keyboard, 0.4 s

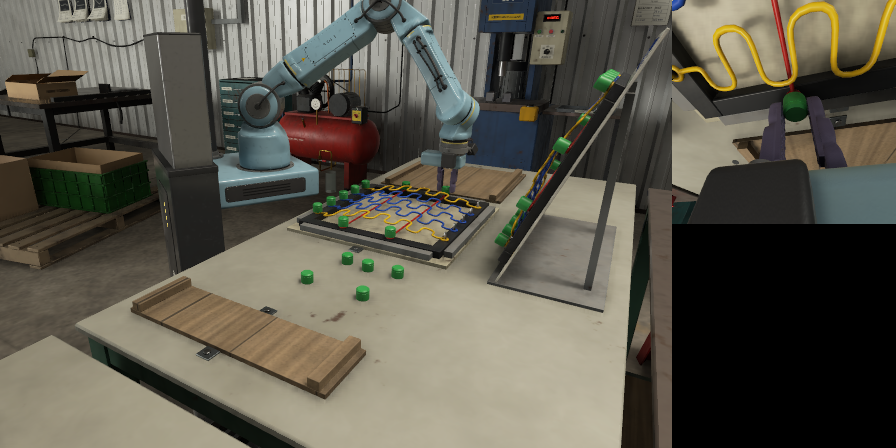R 291 332 1132, 0 100 0, -85 0 53, 21. Base. Camera 375, 0 36 93, 100 0 0

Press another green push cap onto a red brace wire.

> f9 x21
